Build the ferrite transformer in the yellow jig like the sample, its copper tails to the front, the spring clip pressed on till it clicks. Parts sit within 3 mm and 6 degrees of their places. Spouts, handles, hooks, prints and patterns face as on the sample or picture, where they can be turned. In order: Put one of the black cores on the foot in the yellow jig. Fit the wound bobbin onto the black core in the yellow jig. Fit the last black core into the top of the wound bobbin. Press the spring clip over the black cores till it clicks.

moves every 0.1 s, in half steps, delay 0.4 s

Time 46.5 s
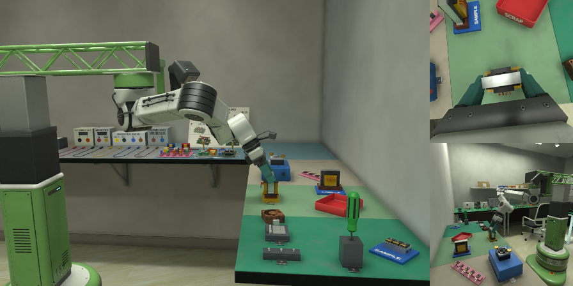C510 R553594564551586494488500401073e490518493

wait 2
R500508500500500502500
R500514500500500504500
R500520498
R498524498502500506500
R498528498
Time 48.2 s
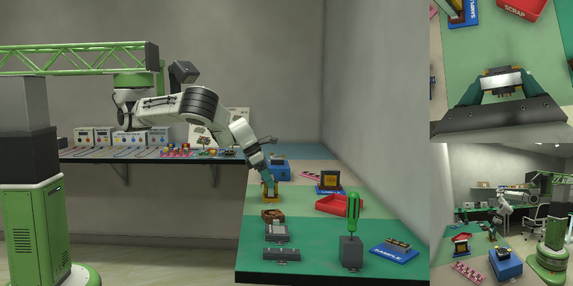C510 R553598564549587494489500401074e491520493

R500498500
R500496500
hold
hold
R500498500
R500500500500500500511
R500502500
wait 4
R498496500500500500509
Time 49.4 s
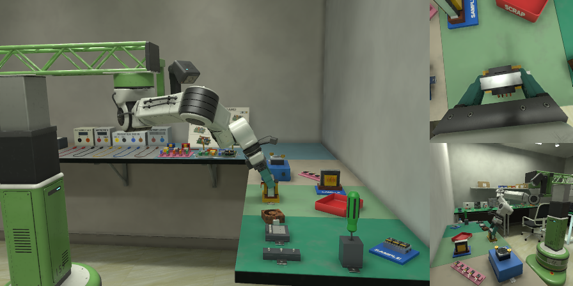C510 R553598564549587494489500401073e491520493

R492474500e494472500
R486448502
R480422503
R476410503
R478420503e474452495
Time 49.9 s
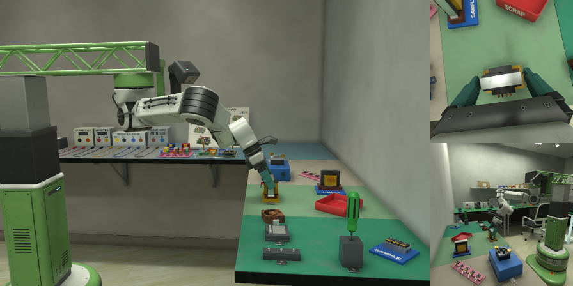C510 R552598564549587494489500401094e491520493

R484442502e482488490
R492470500e492504492
hold
hold
R500500500
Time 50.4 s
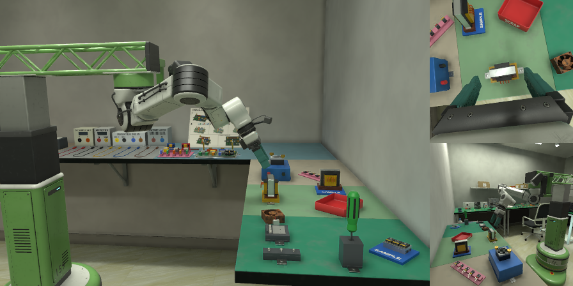C510 R547578565549587494489500401093e485505493

hold
hold
hold
hold
hold
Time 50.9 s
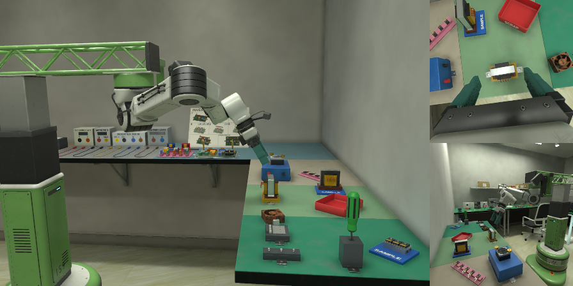C510 R547576565549587494489500401093e484506492

hold
hold
hold
hold
hold
